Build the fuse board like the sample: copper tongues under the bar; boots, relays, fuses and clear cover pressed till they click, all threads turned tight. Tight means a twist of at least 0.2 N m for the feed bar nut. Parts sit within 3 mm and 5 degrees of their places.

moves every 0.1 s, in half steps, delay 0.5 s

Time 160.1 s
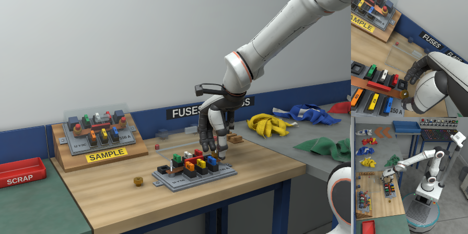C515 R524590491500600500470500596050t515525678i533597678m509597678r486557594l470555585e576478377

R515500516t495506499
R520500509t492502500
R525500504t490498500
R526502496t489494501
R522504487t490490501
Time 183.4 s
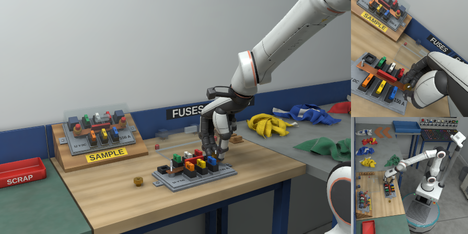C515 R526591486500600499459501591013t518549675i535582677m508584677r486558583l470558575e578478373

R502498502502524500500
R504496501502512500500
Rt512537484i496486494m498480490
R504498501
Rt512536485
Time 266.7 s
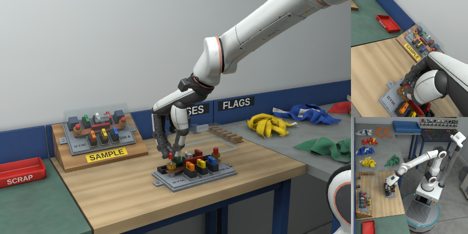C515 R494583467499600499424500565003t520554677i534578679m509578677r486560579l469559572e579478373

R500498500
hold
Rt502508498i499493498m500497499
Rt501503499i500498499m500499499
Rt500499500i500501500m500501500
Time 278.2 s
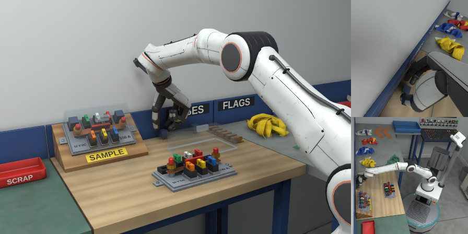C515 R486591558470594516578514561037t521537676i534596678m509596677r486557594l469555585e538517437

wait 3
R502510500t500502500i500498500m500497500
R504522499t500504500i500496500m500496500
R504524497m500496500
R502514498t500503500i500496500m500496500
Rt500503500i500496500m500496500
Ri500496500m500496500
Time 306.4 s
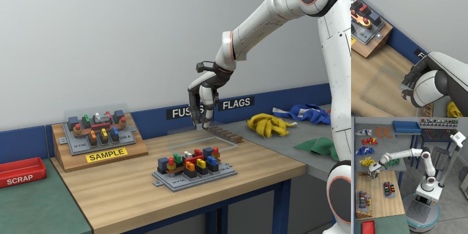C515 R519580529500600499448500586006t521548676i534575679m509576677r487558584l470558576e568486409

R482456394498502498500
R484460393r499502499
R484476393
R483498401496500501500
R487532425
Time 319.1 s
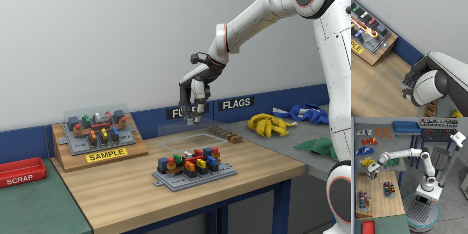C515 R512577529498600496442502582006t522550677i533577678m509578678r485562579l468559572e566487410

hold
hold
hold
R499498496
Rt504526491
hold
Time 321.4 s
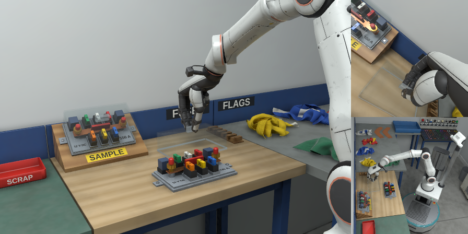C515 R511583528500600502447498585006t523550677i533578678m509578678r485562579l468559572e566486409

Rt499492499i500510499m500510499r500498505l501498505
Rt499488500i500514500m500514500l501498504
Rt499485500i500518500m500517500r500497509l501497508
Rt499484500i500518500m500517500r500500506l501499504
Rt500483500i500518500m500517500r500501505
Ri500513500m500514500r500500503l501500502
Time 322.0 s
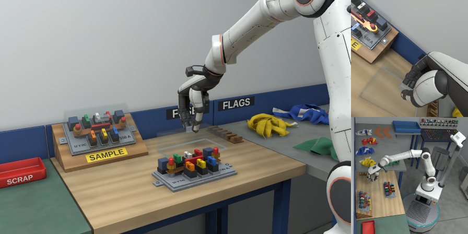C515 R511583528500600502447498585012t523547677i533581678m509581678r485562579l468559572e565486409

Rm500508500r500500503
Rl500500502
Rr500499502l500500503
hold
Rl501500502
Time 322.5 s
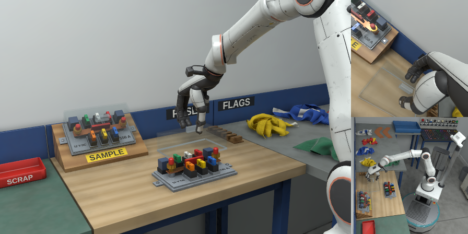C515 R511583528500600502447498585059t521526677i533606678m509606678r486559589l469556579e565486409

Rr500499501
R502492498r500499501
R502482498
R499468494
R493452483
R480452461500502498500
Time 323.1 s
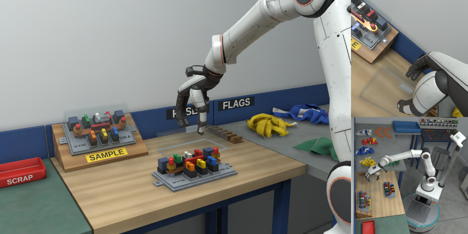C515 R511583528500600502447498585073t522519677i533613678m509614678r486558593l469556584e565486409

R465464430
R456486410500504498500
R453498402500504498500
R453510404
R454518408498502498500
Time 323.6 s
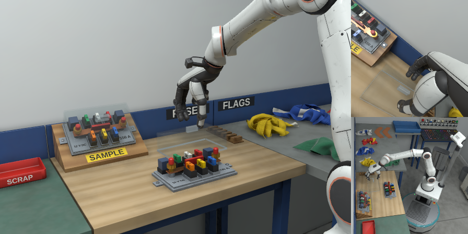C515 R510575526500600502447498585073t522519677i533613678m509614678r486557594l470556584e566485406

R459528419498502498500
R471536442498502498500
R482540462
R494532485
R499520496
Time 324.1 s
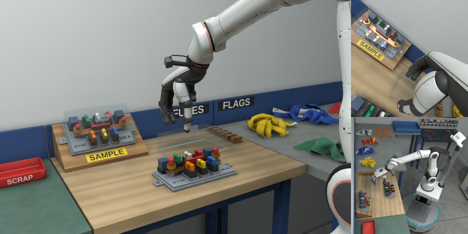C515 R497574502501600502450499586073t522519677i533613678m509614678r486557594l470556584e568480390

hold
hold
hold
hold
hold
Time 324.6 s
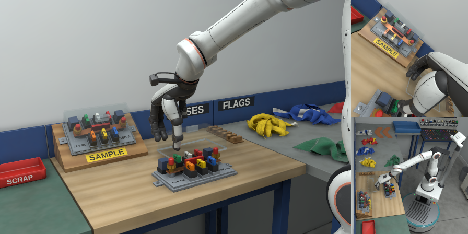C515 R492583490503600502451500587073t522519677i533613678m509614678r486557594l470556584e569480386

hold
R502500500
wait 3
R500506500
R500514498
R500520498
R500520500
R502524500
R502528500
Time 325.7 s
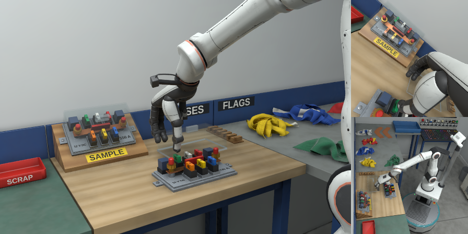C515 R492583491502600501451500587073t522519677i533613678m509614678r486557594l470556584e568480387

Rt499503500
Rt500504500
Rt500505500
R506524499
Rt501505500
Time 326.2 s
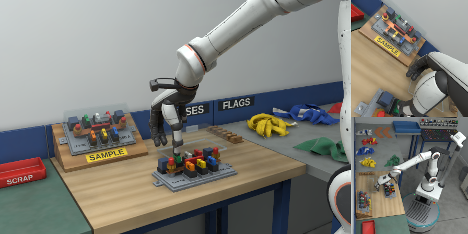C515 R491586491502600500451501587075t522517677i533613678m509614678r486557594l470556584e567480388

Rt501505500
Ri500497500m500497500
Rt501509501i500492500m500491500
Rt501513501i501488500m500488500
Ri500488500m500488500
Ri500488500m500488500
Rt501513500i500490500m500489500
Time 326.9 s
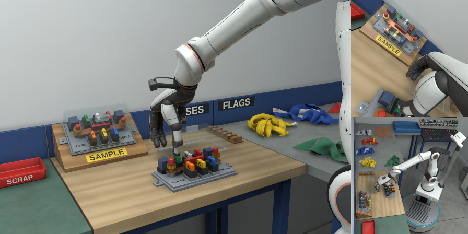C515 R491586490503600498451503587074t521518676i533613678m509614678r486557594l470556584e566480389

Rt501513499i500495500m500495500
Rt501515499i500497500m500497500
Rt501516499
Rt501517499
Rt501518499i500499500
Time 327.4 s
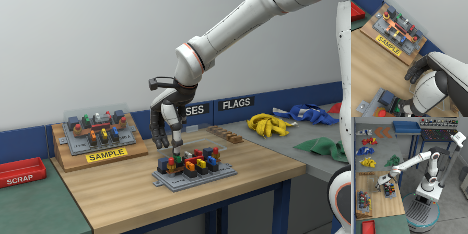C515 R491586490503600498451504587057t521520677i533598678m509598678r486557594l470556584e567480389

Rt501519499
Rt501509499i500498500m500498499
Rt502523495i499490497m499490496r500500497l501500498
Rt504540487i497481493m499482492r500500496l501500496
Rt506551480i497476491m499478490r500500496
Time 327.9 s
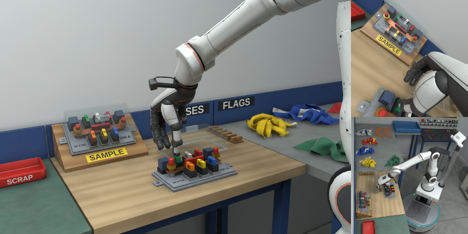C515 R491586490504600498451504587046t520524677i534592678m509592678r486557594l470556584e567480389

Rt504534485i498485494m499486493r500500496l501501496
R502496500504500501500t498478509i502514505m501517507r500500503l500500503
Rt498476509i501515505r500500503l500500502
hold
R500498498r500500502l500500502
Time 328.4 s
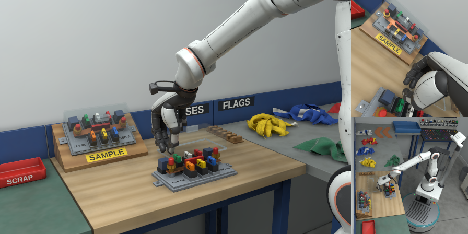C515 R492590490503600499451502587000t523564668i532577673m508575671r486557590l470556581e566480389

hold
Ri500499499
hold
hold
Rl501499501
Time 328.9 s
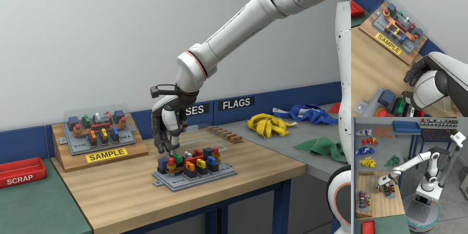C515 R492589491503600501451500587026t521543676i534591679m509591678r486557592l470556582e567480389

hold
hold
hold
hold
hold
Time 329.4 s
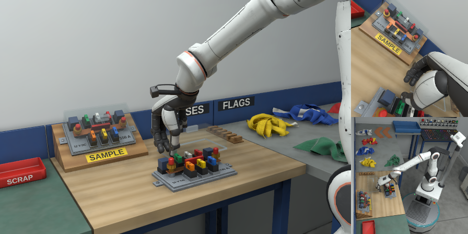C515 R492589491503600501451500587028t522542677i533591678m509591678r486557594l470556584e567480389

hold
R502498500
R502486500
R500474500
R500472498
R502472500
R505458507
R511442523
R526442549500498500500
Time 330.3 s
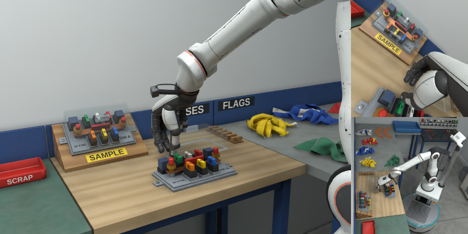C515 R492588491503600501451500587028t522542677i533591678m509591678r486557594l470555585e567480388

R537450573498496502500
R546466590498496502500
R549480596498496502500
R549494594498496502500
R546504588500496502500
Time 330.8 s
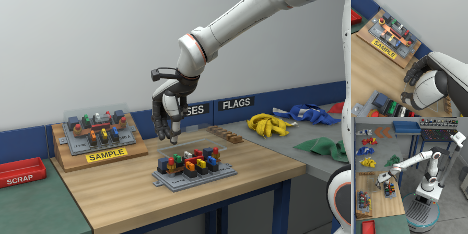C515 R493578493503600502451500587028t522541677i533591678m509591678r486557594l470555585e569479386

R537520569
R526534551502498502500
R511534523
R505524503
R501512496
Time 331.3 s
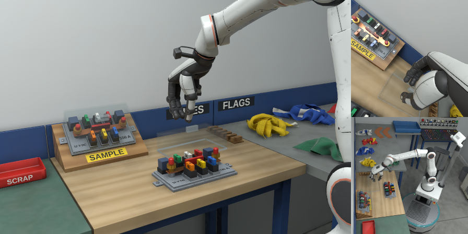C515 R505570516500600499447501585028t522541677i533591678m509591678r486557594l470555585e567482399

hold
hold
hold
R500498498
hold
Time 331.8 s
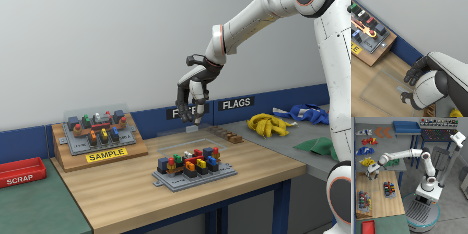C515 R511577528499600499446500584028t521541677i533591678m509591678r486557594l470555585e566486409

hold
R499498496
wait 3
R500512498500502500500t500505500i500497500m500496500
R498526498500504500500
R498528498t500505500i500496500m500495500
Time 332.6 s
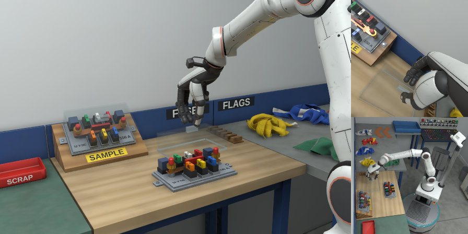C515 R511578528499600500446500584028t521541677i533591678m509591678r486557594l470555585e566486409

R500518498t500505500i500496500m500495500
R502508498t500504500m500495500
Rt500505500i500496500m500495500
Rt500500499i500496500m500495500
R500502500i500496500m500495500
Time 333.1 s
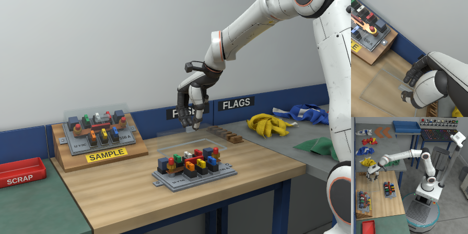C515 R510581528499600499447500585021t522546677i534588678m509588678r486557594l470555585e565486409

Ri500496500m500495500
Rt499500500i500496500m499500500
Rt499500500i500496500m500501500
Ri500496500
Rt500504499i500499499m500497499l500500499
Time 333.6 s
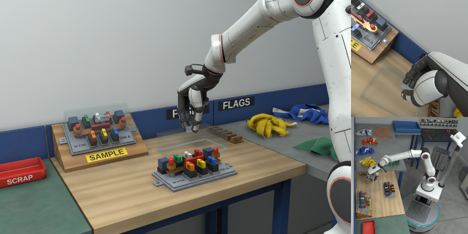C515 R510583528499600499447500585012t522548677i534582678m509580678r486557594l470555585e565487410

Rt501514497i499495498m499493497r500501497l500501497
Rt502523493i498491496m499489495r500500496l501500496
Rt502524492i497489496m499489495r500500496l501501496
R500490498t502524492i497488496m499488495r500500496l501501496
R499478496r500500496l501501496
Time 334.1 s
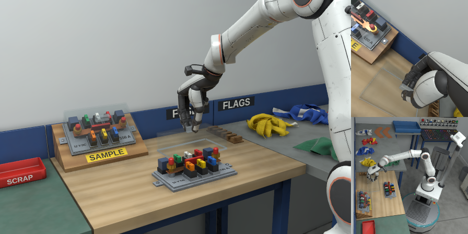C515 R510583528499600500447500585010t522547676i534578678m509579678r486557594l470555585e565487410

R500456486r500501496
R502438471r500501496l500501497
R502428445r500501496l500501497
R500432421500502500500
R500444405r499501497l500501497
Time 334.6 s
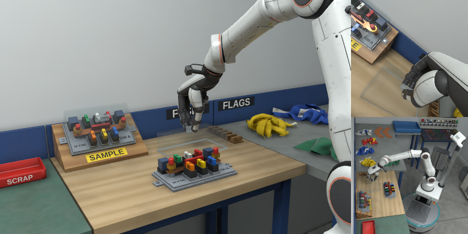C515 R510582528499600499447500585006t522550676i533577678m508577678r486557588l470557579e565487410

R501456399498502498500
R501462397498502498500
R500466393498502498500r500502498l500501499
R500476393496502499500
R501494403496502499500
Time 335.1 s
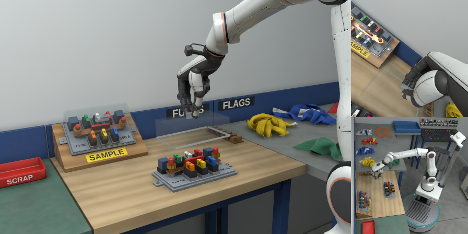C515 R510566514499600501448499585006t522550676i533577678m508577678r486558583l470558575e569482397

R501526425
R499552452
R499566478
R499560494498500500500
R500546500
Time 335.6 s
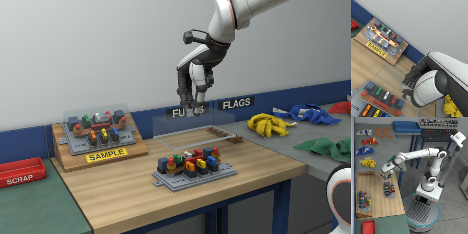C515 R510558486499600501450499587006t522550676i533577678m508577678r486560580l469559572e579478372

R502528500
R502510498
hold
hold
R500498500
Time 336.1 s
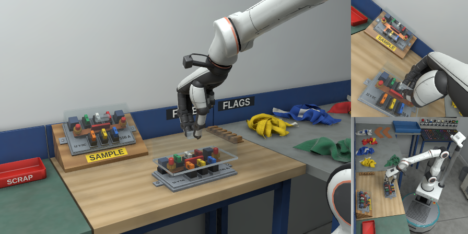C515 R510573477500600499451500587006t522550676i533577678m508577678r486560579l469560572e582479366

hold
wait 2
R500498500
hold
hold
R502504500502500502500
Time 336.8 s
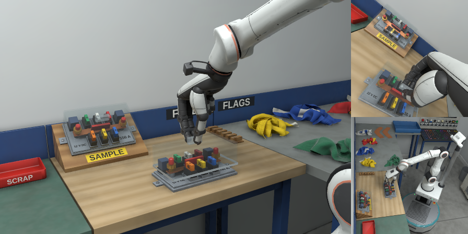C515 R510575477500600499451500587006t522550676i533577678m508577678r486560579l469560572e582479367

R502510500505498503500
R502514500505498503500
R500514500
R500514498
R500514498
R500510498
R500502500
Rt501523492i497487495r499501500
